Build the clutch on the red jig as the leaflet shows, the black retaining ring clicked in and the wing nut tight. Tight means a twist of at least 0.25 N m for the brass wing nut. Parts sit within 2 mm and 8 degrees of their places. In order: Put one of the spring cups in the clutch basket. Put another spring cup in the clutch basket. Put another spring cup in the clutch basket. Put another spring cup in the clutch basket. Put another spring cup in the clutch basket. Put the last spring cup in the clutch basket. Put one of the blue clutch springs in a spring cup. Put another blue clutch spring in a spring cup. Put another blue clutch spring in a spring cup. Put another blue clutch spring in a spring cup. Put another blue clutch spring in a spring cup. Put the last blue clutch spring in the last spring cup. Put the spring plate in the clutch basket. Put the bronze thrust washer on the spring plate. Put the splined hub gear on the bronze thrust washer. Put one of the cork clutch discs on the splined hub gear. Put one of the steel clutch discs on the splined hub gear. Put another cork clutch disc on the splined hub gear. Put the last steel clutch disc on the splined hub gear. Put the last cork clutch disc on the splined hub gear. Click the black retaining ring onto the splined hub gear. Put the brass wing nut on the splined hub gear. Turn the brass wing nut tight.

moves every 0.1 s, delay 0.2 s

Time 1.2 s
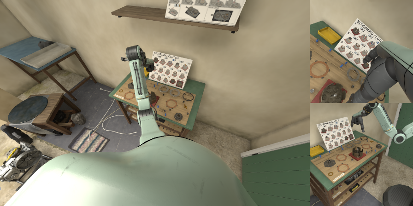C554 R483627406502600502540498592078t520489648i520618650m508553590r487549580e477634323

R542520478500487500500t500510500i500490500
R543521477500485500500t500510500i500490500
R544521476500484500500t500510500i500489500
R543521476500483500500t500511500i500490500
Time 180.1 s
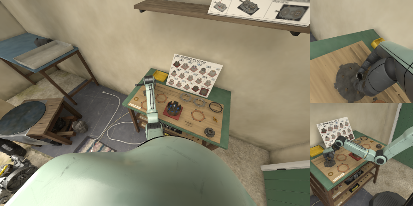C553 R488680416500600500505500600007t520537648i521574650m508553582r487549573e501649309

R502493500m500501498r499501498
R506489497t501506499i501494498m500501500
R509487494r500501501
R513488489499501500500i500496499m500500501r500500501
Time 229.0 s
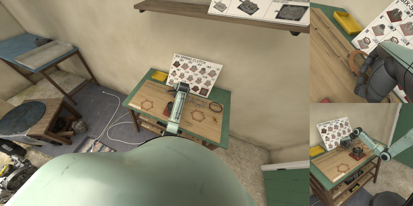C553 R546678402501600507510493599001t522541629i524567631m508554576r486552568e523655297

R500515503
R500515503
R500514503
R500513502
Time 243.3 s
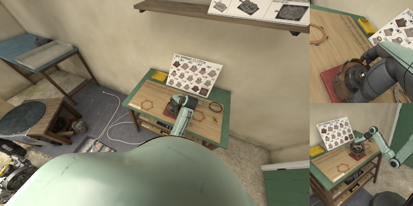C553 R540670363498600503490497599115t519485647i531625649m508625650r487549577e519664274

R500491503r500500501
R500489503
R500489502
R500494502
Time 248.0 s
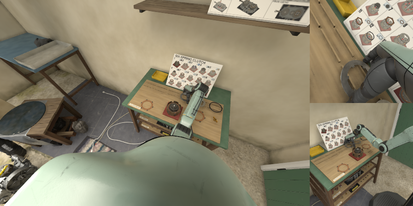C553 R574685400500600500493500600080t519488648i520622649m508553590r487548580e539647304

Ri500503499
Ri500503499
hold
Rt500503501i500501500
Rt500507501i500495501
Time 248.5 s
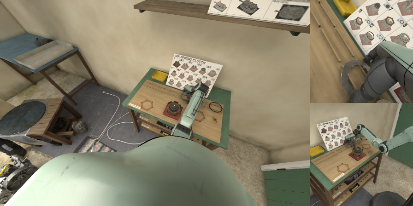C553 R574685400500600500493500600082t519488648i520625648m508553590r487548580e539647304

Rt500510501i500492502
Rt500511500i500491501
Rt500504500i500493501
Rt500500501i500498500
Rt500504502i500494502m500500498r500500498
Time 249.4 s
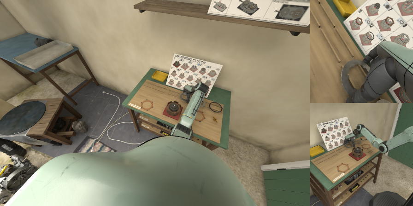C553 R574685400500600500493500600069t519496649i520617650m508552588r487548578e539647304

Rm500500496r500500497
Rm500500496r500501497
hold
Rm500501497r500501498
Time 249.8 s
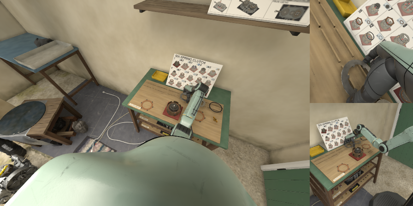C553 R574685400500600500493500600069t519497649i519617650m508552582r487548573e539647304

hold
Rr500501498
hold
R500500503
R498495501
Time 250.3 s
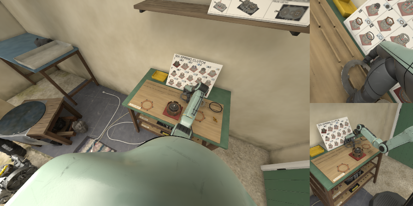C553 R574685400500600500493500600069t519497649i519617650m508553578r486550570e539647304

R496489498
R494485495
R490484491
R485483487
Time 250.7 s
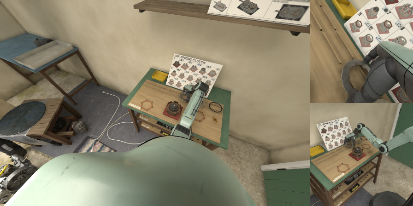C553 R572681399500600500493500600069t519497649i519617650m508553578r486550569e538647303

R482481483
R479478479
R476476475
R472477472
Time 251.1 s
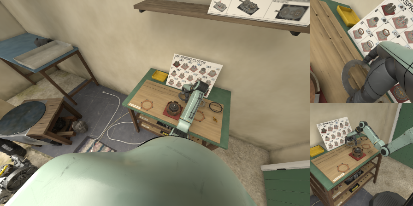C553 R566673392500600500493500600069t519497649i519617650m508553578r486550569e534651299

R470481469
R468485467
R470496469
R473507473
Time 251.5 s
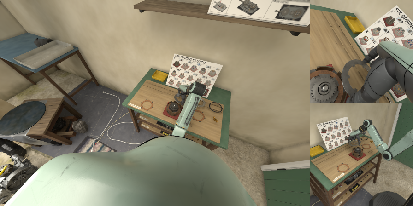C553 R552661377501600501493499600069t519497649i519617650m508553578r486550569e529656292

R479513480
R486514487
R493510494
hold
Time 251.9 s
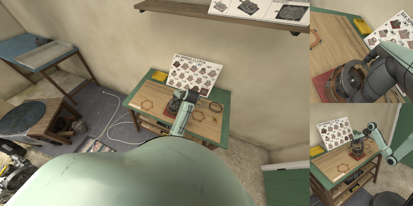C553 R542663365500600500493500600069t519497649i519617650m508553578r486550569e521662281

hold
hold
hold
R499505501500499500500
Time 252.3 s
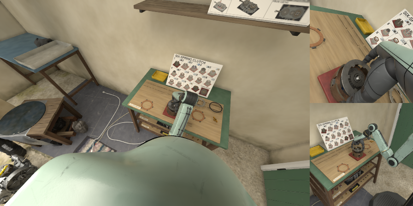C553 R540665364500600500493500600069t519497649i519617650m508553578r486550569e520663278

R499509501
R499511501
R500512501500500499500
R500511502
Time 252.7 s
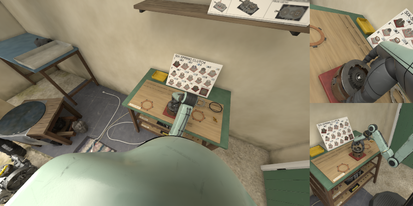C553 R540667363500600500492500600069t519497649i519617650m508553578r486550569e519663277

R500509503
R500507502
R500506502
hold
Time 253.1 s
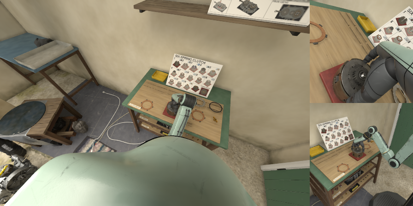C553 R540670363501600500492500600069t519497649i519617650m508553578r486550569e518664275

hold
hold
Rt500503501i500497501
Rt501500500i500499500
Rt500499500i500501500
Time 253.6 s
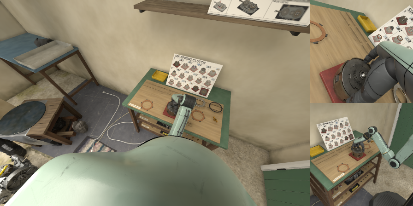C553 R540671363501600500492500600069t519497649i519617650m508553578r486550569e518664274

hold
Rt500499500i500501500
Rt500499500i500501500
Rt500495500i500505499m500500501r500500501
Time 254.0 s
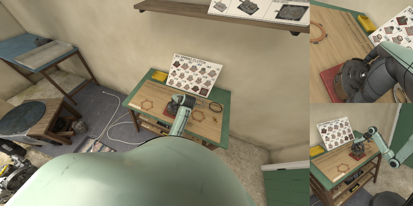C553 R540671363501600500492500600071t519495649i519618650m508553578r486550569e518664274

Rt500492499i501507498m500499505r500499505
Ri501505499m500500507r500499507
Rm500500507r500499507
Ri500501500m500500506r500499505
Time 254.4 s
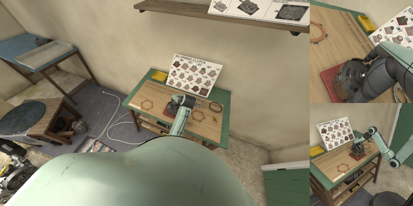C553 R540671363501600500492500600080t519489648i519624649m508552582r487550572e518664274

Rr500499503
hold
Rm500500501r500500501
hold
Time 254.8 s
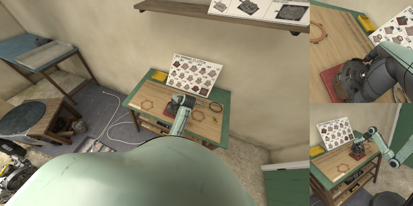C553 R540671363501600500492500600083t519487647i520625648m508552588r487548578e518664274

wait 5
R500501502
R500498502
R500495502
R500492503
R500490503
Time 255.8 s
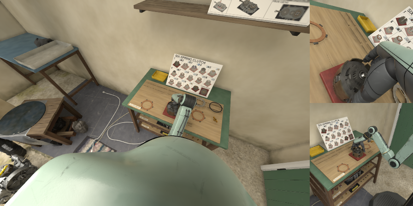C553 R540670363501600500492500600082t519487647i520623649m508552589r487548579e518664275

R500488502
R500491502
R500497502
hold
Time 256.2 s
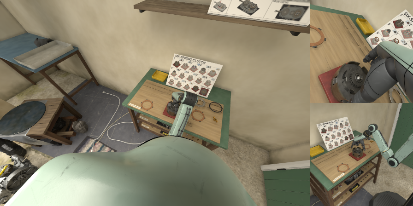C553 R540664363501600500492500600082t519487647i520623649m508552589r487548579e519663277

hold
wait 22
R507497500500501500500t501507502i500498501
R514494496500502500500t501511501i500494501
R523496492501504500500t500513501i500491501
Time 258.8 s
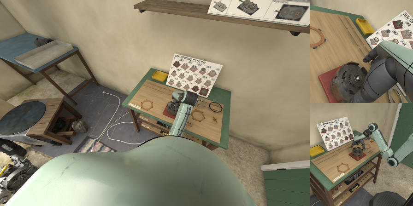C553 R540664363501600500492500600082t519487647i520623649m508552589r487548579e520663278

R530501488501506500500t500511500i500490500
R537508485501508501500t500510500i500490500
R542513483502510500500t500510500i500490500
R544518482502511500500t500510495i500490497
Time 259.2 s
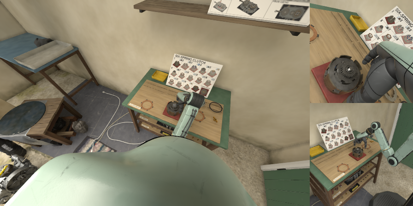C553 R550662359501600501498499600063t520501649i520613650m508552589r487548579e522663277

R543522482501510500500t500511488i500490491
R542525483501510499500t501510484i501491486
R540527484502510499500t501506487i502491484
R536526486502508499500t502506491i502491489
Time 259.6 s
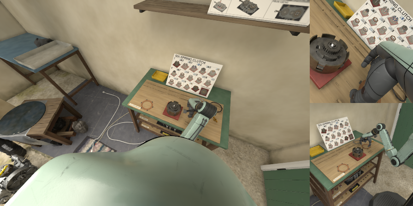C553 R566667351500600504512496599044t520513646i520600648m508552589r487548579e524664270

R531524488501506499500t501508495i501491495
R522523492500505499500t501510498i501491499
R513520496t500508499i500495500
R506512499t500505500i500495500
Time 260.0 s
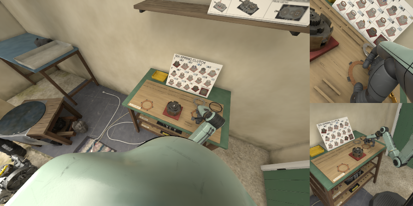C553 R585679343501600507525493597025t522525629i522586630m508552589r487548579e524665265

Rt500501500i500496500
hold
Rt500501500i500499500
Rt500500499i500499500
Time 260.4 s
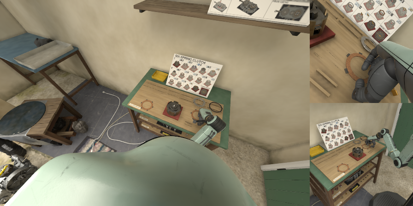C553 R588684341501600507527493596014t522533629i523580630m508552589r487548579e523665264

Rt501505498i501494498m500500498r500500498
Rt500502500i500499500m500500501r500500501
Rt500503500i500498499m500500499r500500499
R501502501t500500501i500503501m500500501r500500501
Ri500502501
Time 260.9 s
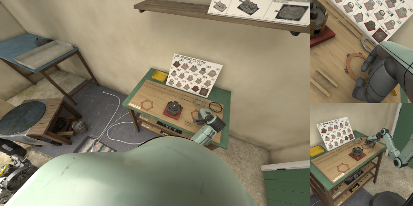C553 R588684341502600507527493596009t522535627i524574629m508552588r487548579e523665264

hold
hold
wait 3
R500507502500501500500
R500512502
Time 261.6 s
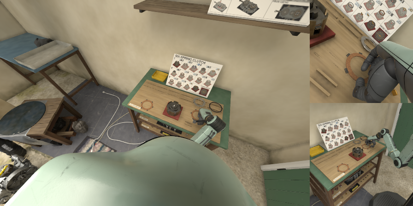C553 R588684341502600507527493596010t522536628i524577631m508552589r487548579e523665264

R500513502
R500512502
R501510502
R501508501
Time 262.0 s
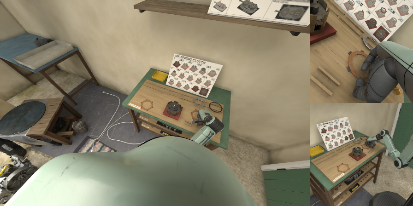C553 R588688341502600506528493596010t522536628i524577631m508552589r487548579e522666263

hold
hold
Rt500499501
Rt500498501
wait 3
Rt500498502
Rt500502501i500496500
R500504502t500504501i500495500
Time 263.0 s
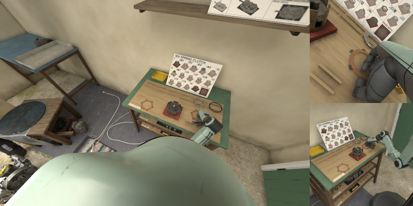C553 R588689341502600507528493596010t522536628i524577631m508552589r487548579e521666262

Ri501495500
Rt500503500i501495500
Ri501495500
Rt500501500i500495500
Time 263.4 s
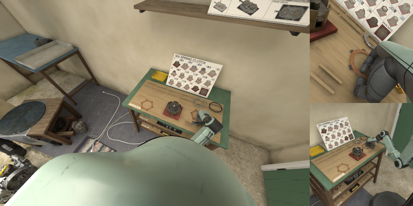C553 R588689341502600507528493596004t522539628i524572631m508552589r487548579e521666262

Rt500502501i500495500
Rt500503501i500495500
Rt500499500i500499500
R501505501t501502498i501497498m500500499r500500499
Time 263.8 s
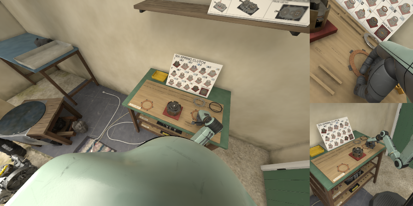C553 R588689341502600507528493596000t522540629i525567631m508552589r487548579e521666262

Rt501504497i501495496m500500496r500500496
Rt501506498
Rt500506498m500500496r500500496
Rm500500496r500500497
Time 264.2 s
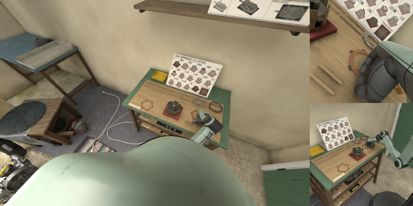C553 R588689341502600507528493596000t522540628i525567630m508552587r487549577e521666262

Rm500500496r500500497
Rm500500496r500501497
hold
Rm500500496r500501497
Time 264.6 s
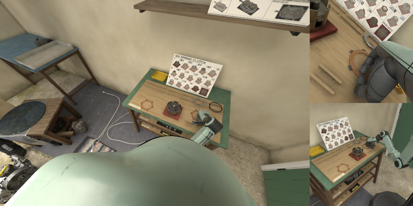C553 R588689341502600507528493596000t522541628i525567631m508552582r487549573e521666262

hold
Rm500501497r500501497
R501501501
R501497501
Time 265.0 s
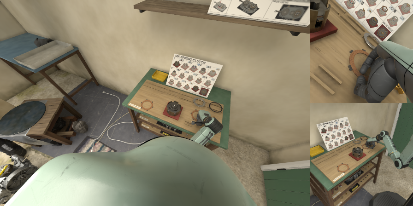C553 R588689341502600507528493596000t522541628i525567631m508552577r487550569e521666262

R501490502i501494497m500501499r500501499
R500483502
R500478503
R499475504
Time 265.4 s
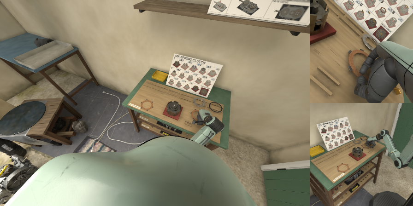C553 R588686341502600507528493596001t521541628i525567631m508554576r486551568e522666263

R497475511500502500500
R492478522500506500500
R487483534500509501500
R484489542500512501500
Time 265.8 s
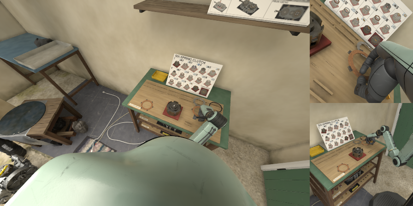C553 R587674344503600507531493595001t521541628i525567631m508554576r486551567e525665266

R482496547500514500500
R481500549500514500500
R481501548500515500500
R482502548501515499500
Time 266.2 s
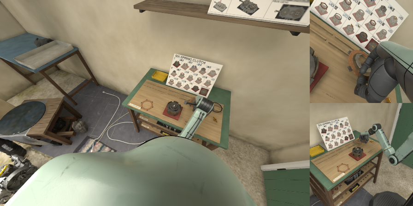C553 R579669362503600505548494587001t521541628i525567631m508554576r486551567e526663275

R483505546501514499500
R484508541501512500500
R488511533501508500500
R492514524500505500500
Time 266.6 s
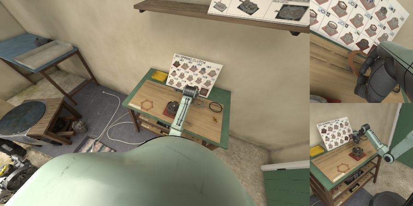C553 R571670382504600505566493575001t521541628i525567631m508554575r486551567e524659288

R496515515500503500500
R499514507
R500514503
R500514502
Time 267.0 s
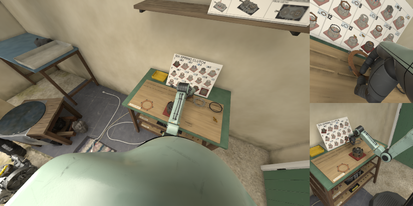C553 R568674390504600504571494570001t521541628i525567631m508554575r486551567e522656295

R500515502501500499500
R500515503
R500514503
R500514502
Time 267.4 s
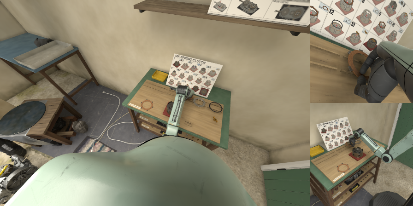C553 R568681390505600505571493570001t521541628i524567631m508554576r486551567e521657293

R500514502
R500513503
R500510503
Rt502505498
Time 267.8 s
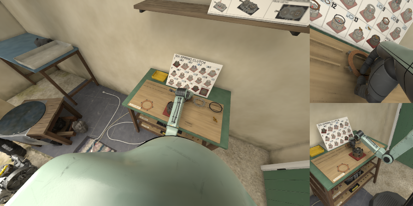C553 R568686390505600505571493570001t521541628i525567631m508554575r486551567e521658291

hold
hold
hold
hold
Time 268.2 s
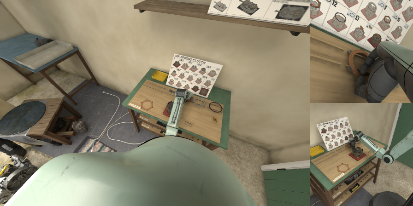C553 R568687390505600505571493570001t522541628i525567631m508554575r486551567e521658290

Rt501503499i501497498
Rt499500500i500499500
Rt500499500i500501500
hold
Rt500498500i500502500
R501503503t500496500i499507500m500499506r500498505
Rt500493500i499509500m500499507r500497507
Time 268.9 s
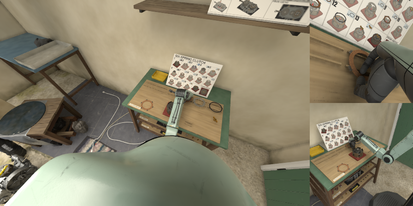C553 R568687390505600505571493570002t522540628i525568631m508554575r486551567e521658290

Ri499508499m500500507r500498509
Rt500498500m500500507r500499507
Rt500501500m500499506
Ri500501500m500499505r500500502
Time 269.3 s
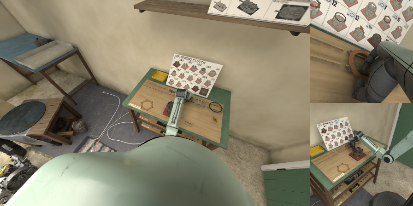C553 R568687390505600505571493570012t522534628i524576631m508553582r487549574e521658290

Rr500500501
R500501503r500500501
R500498503
R500495503
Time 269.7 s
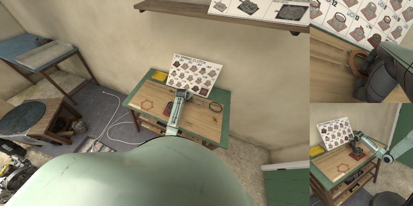C553 R568687390505600505571493570012t522535628i523578630m508552589r487548579e521658290

R500492502
R500490503
R500488503
R500491503
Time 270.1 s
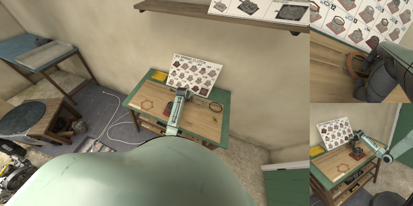C553 R568683390505600505571492570011t522535628i523578630m508552589r487548579e521658291

R500497502
hold
hold
R501503503
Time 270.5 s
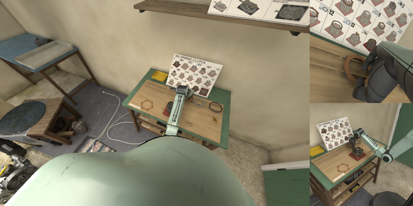C553 R568679390505600505571492570011t522535628i523578630m508552589r487548579e521657292

hold
hold
R500503504
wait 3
R501501503
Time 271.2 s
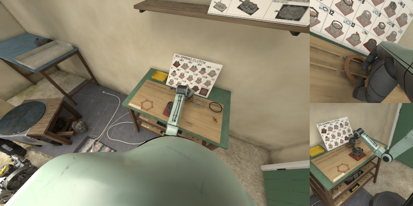C553 R568679391505600505571493570011t522535628i523578630m508552589r487548579e521657293

R501500503
hold
hold
R500502502
hold
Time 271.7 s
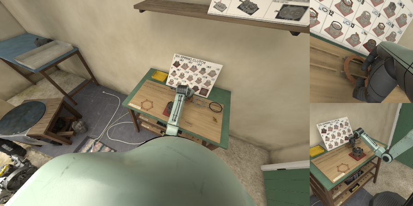C553 R568679391505600505571493570011t522535628i523578630m508552589r487548579e521657293

Ri500500501
Rt501497505i499505507m499500505
Rt501484516i500519518m498506526
Rt500470520i501536518m498532550
Rt500463513i506537509m501561551
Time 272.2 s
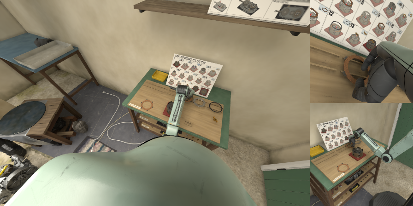C553 R568679391505600505571493570015t522532632i523582636m507552593r487548579e521657293

Rt499470504i503523501m502564531
Rt497484499i506508499
Rt497492498i504503499m501518500
Rt498497499
